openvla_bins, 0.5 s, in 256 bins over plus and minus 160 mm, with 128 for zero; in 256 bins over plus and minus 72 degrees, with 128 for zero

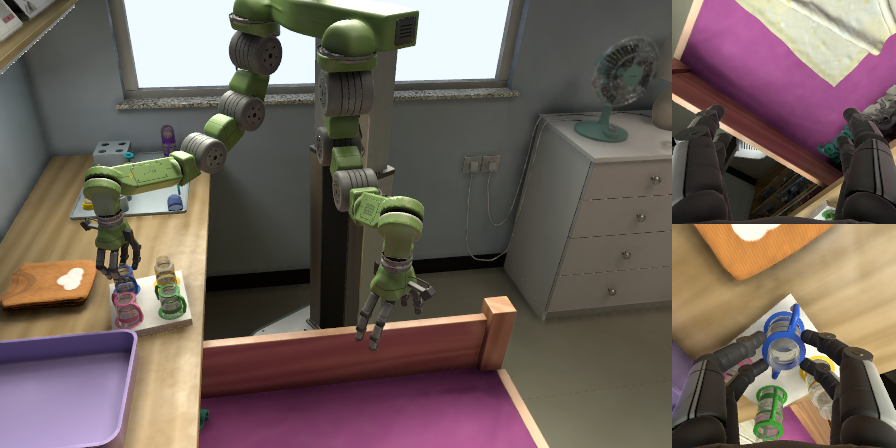R -556 120 1416, -3 84 54, 28 -51 81, 37, tips 18 -26 146, 18 26 147, -18 26 146, -18 -27 147. L 112 204 1136, -3 84 54, -69 38 -62, 126, tips 18 74 147, 18 -74 147, -18 -74 147, -18 74 147. Base. Camera 977, 3 -84 -54

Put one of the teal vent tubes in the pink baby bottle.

124 81 119 129 128 128 96 128 125 128 128 132 128 128 131 128 128 125 128 128 128 128 128 128 128 255 128 128 128 128 128 128 128 128 128 128 128 128 128 128 128
